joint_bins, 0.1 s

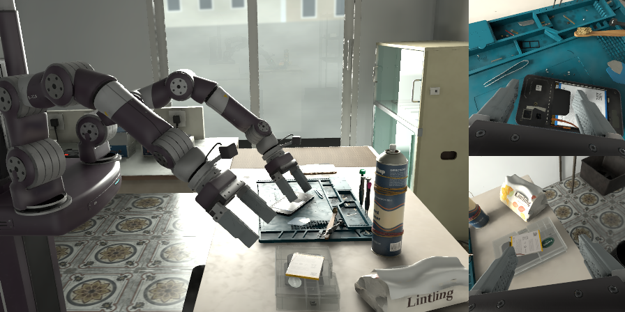R joints 22 -3 70 57 31 6 147, 594 -391 146, 74 -24 -62, -31 -95 0, 94. L joints -3 63 -6 74 -126 -22 -74, 703 86 27, 54 -33 -77, -52 -85 0, 83. Torso joints 556. Camera 616 -1124 496, -8 96 -28, 100 7 -4

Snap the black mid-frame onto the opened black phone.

128 128 128 128 128 128 128 255 128 128 128 128 128 128 128 197 128
